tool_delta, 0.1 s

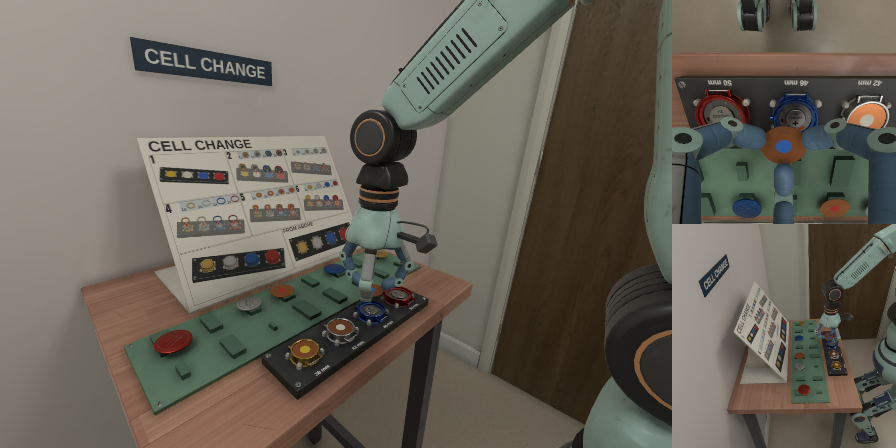R 67 270 461, -1 100 1, -97 0 -25, 34, tips 0 -26 132, 22 13 132, -21 12 132. Base. Camera 1179, 1 31 95, 100 -3 0

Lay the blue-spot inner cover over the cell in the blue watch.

R516503515500501500485t500502499i498499499m502498499 B500500500
